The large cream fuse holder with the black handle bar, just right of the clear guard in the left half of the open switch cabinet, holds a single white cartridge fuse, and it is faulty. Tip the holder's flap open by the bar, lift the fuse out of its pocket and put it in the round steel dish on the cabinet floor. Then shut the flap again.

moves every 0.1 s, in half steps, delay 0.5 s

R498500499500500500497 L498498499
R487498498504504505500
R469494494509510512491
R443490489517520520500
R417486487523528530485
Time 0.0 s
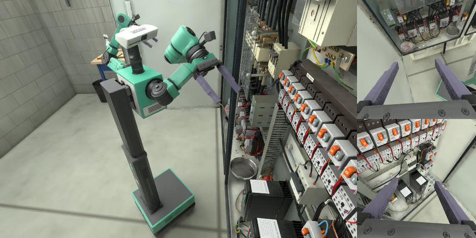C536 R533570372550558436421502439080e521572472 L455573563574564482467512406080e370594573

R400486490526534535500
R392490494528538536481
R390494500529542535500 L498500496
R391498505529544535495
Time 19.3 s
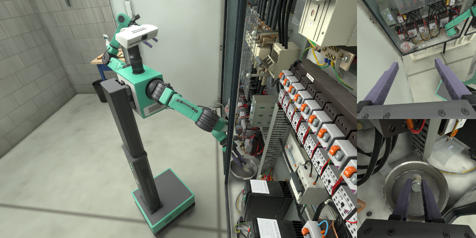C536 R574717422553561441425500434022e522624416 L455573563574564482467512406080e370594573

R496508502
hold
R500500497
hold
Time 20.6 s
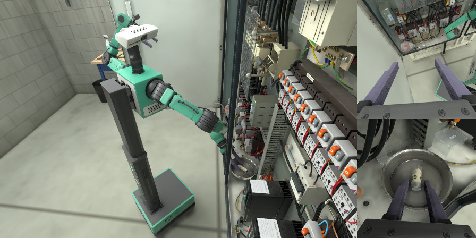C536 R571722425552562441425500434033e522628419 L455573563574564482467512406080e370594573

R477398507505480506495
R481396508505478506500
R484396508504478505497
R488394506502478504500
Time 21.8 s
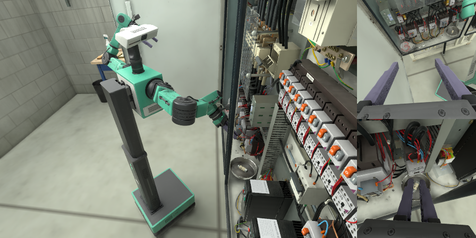C536 R562665431563571467454500411012e495593391 L455573563574564482467512406080e370594573

R503392502499482492492
R503392502498484489500e477512497
R504392501496488485500e488512496
R506392499497492480500e494508498
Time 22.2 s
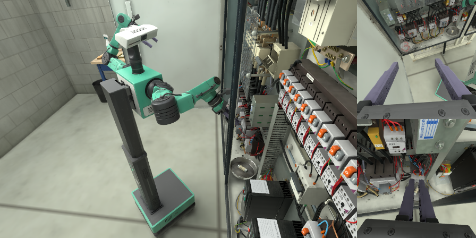C536 R562642432567571477468500405009e480588388 L455573563574564482467512406080e370594573

R505392496497494475500e496504499 Le498498493
R504392495495496471500
R504392495494498468500
R506394495495500466500
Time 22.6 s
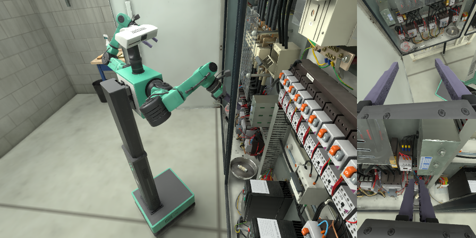C536 R562620432573567485480500402000e472589388 L455573563574564482467512406080e370594573

R512398494497500468500
R522414494496500472500
R529432495497500478500
R529452495498500486500
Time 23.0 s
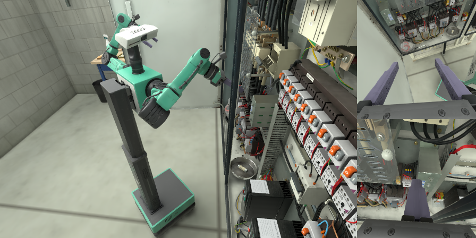C536 R563597432584553487485500401000e470590388 L455573563574564482467512406080e370594573

R524470495499500492500
R512484497499500494500
hold
hold
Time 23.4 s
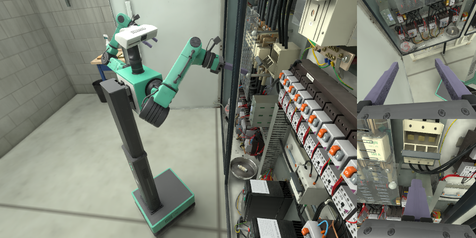C536 R565576431593533486485500401000e471589388 L455573563575564482467512406080e370594573

hold
R508494499
R518488496
R524480495
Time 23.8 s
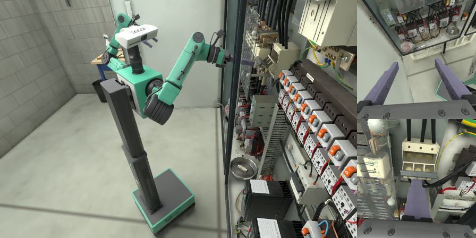C536 R571569430595526486485500401000e475587388 L455573563574564482467512406080e370594573

R524474495
R529476495
R532478494
R529484495
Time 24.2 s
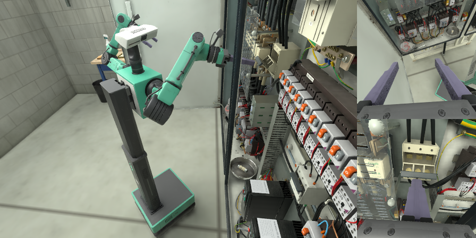C536 R571568430596526486486500401000e475587388 L455573563574564482467512406080e370594573

R526488495
R524492495
R524496495
R521498496
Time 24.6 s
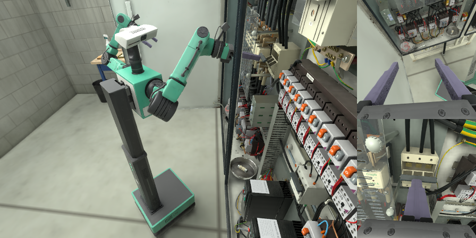C536 R575563429596526486485500401000e480584390 L455573563575564482467512406080e370594573

R518500496
R518500496
R518500496
hold
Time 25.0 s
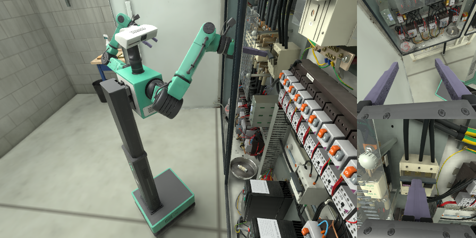C536 R581560429596526486485500401000e484583391 L455573563575564482467512406080e370594573

hold
hold
hold
R503500500500500500510
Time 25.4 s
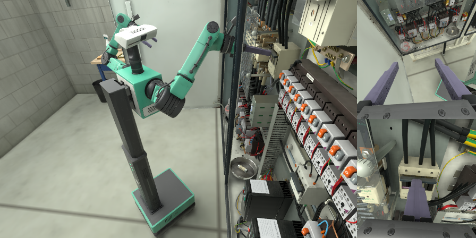C536 R583559428596526486486500401000e486582391 L454573563575564482467512406080e370594573

R486498502500500503512
R458494509501500506500
R431486515501500508523
R410478522502500511500
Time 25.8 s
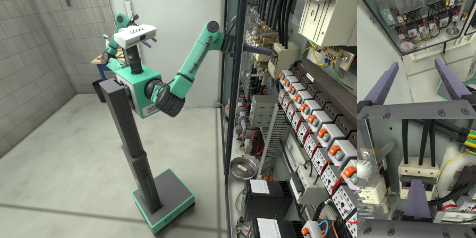C536 R583559428595526486485500401000e487582392 L454573563575564482467512406080e370594573

R402476526502500517522
R405478529503500520500
R413480529503500520516
R425482526504500518500
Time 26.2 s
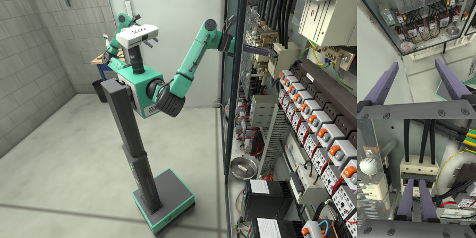C536 R579559429595529486485500401027e485582391 L456573563574565482467512406080e370594573

R436486522504500515507
R454490515502500511500
R468492509501500508500
R485496504
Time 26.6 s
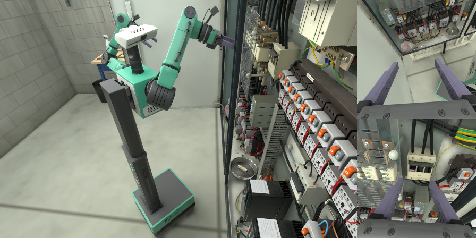C536 R559554435591540486485500401071e479576393 L454573563575564482467512406080e370594573

hold
R501500498
hold
hold
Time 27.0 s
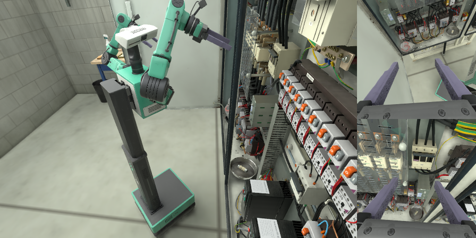C536 R547551439586549487485500401080e474569397 L455573563574564482467512406080e370594573

hold
hold
hold
hold
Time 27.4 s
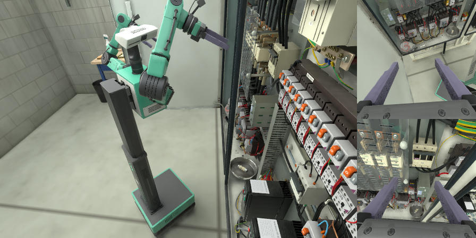C536 R545551439586550487485500401080e473568397 L455573563574564482467512406080e370594573

hold
hold
hold
hold
